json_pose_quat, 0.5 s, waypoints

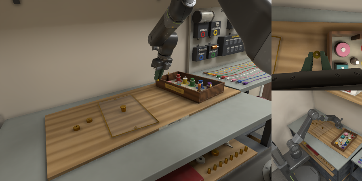R 759 -118 99, 36 7 -93, 18 -98 0, 19. Base. Camera 27 353 381, 85 -37 -38, -44 -90 -9
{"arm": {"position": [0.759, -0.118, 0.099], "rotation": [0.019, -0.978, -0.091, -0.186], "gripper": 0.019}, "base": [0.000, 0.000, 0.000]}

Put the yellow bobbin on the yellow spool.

{"arm": {"position": [0.745, -0.256, 0.111], "rotation": [0.018, -0.978, -0.091, -0.186], "gripper": 0.013}}
